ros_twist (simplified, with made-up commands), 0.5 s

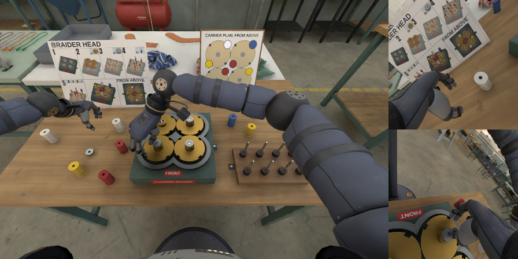R 413 150 113, 1 0 -100, -64 77 0, 20, tips 2 39 119, 24 74 126, 6 74 125, -10 40 66, -22 39 60. L 570 420 61, 0 -1 -100, -100 -4 0, 50, tips 15 -14 124, 24 -79 126, 6 -79 125, -10 -40 66, -21 -39 59. Base. Head 0 52. Camera 124 3 571, 62 0 -78, 0 -100 0

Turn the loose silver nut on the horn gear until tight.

right_twist: {linear: {x: 0.001, y: 0.000, z: -0.001}, angular: {x: 0.00, y: 0.00, z: 0.00}}
right_gripper: {position: 0.048}
right_thumb: {thumb_x: 0.019, thumb_y: 0.006, thumb_z: 0.001}
right_index: {index_x: 0.000, index_y: 0.000, index_z: 0.000}
right_middle: {middle_x: 0.000, middle_y: 0.000, middle_z: 0.000}
right_ring: {ring_x: 0.000, ring_y: 0.000, ring_z: 0.000}
right_little: {little_x: 0.000, little_y: 0.000, little_z: 0.000}
left_twist: {linear: {x: -0.001, y: 0.000, z: -0.001}, angular: {x: 0.00, y: 0.00, z: 0.00}}
left_gripper: {position: 0.050}
left_thumb: {thumb_x: 0.000, thumb_y: 0.000, thumb_z: 0.000}
left_index: {index_x: 0.000, index_y: 0.000, index_z: 0.000}
left_middle: {middle_x: 0.000, middle_y: 0.000, middle_z: 0.000}
left_ring: {ring_x: 0.000, ring_y: 0.000, ring_z: 0.000}
left_little: {little_x: 0.000, little_y: 0.000, little_z: 0.000}
cmd_vel: {linear: {x: 0.001, y: 0.000}, angular: {z: -0.005}}
head: {pan: 0.00, tilt: 0.00}
